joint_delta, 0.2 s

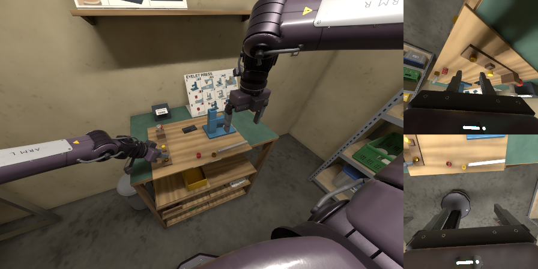R joints -12 138 28 112 -77 47 136, 416 -299 313, 0 0 -100, 0 -100 0, 110. L joints 105 27 -126 92 -20 8 102, 589 -16 90, 29 -57 -76, 87 50 -4, 42. Torso joints 742. Base. Head -22 42. Camera 134 -33 599, 68 -28 -68, -38 -93 0

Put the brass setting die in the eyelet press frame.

R501499500502500499501500 L445500517473521479434500
